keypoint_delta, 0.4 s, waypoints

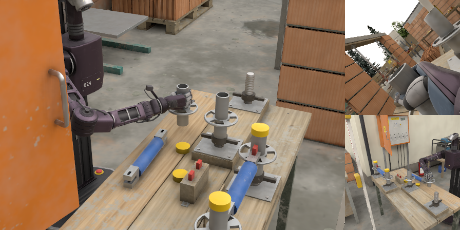R 59 854 1757, 40 -3 91, 91 -10 -40, 10, tips 11 27 101, 16 54 103, 4 45 102, -11 49 101, -24 76 91. Base. Camera 1744, 0 48 88, 100 -1 0

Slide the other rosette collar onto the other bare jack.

R499454501509502495490504503t504530486i500482495m500498499r500497499l502499500
